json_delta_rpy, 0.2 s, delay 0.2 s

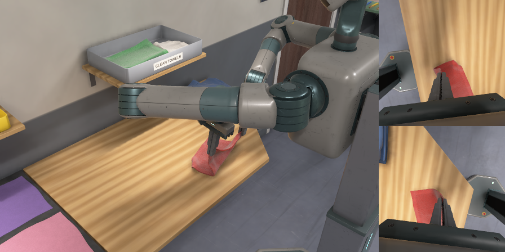R 425 -99 105, 14 0 -99, -99 0 -14, 4. L 423 108 116, 14 0 -99, 99 0 14, 3. Base. Camera -299 1010 1015, 56 -61 -56, -73 -68 0

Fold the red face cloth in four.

{"right": {"position": {"x": -2.0, "y": -0.3, "z": -3.6}, "rotation": {"roll": -0.2, "pitch": 0.3, "yaw": 0.1}, "grip": 0.00}, "left": {"position": {"x": -2.2, "y": -0.6, "z": -4.4}, "rotation": {"roll": 0.1, "pitch": 0.5, "yaw": 0.0}, "grip": 0.00}}
